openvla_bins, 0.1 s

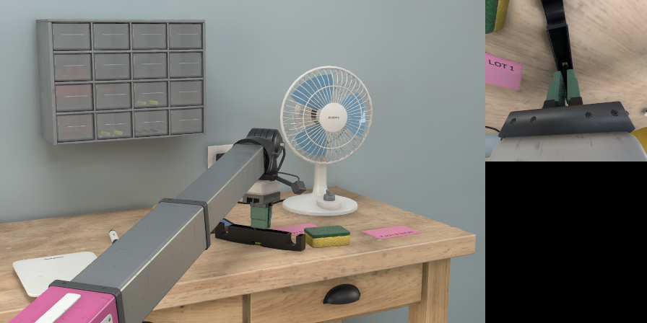R 42 142 1658, -4 99 10, -45 8 -89, 8. Camera 1373, 0 -98 -18

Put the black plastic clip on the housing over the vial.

128 127 127 131 129 128 18
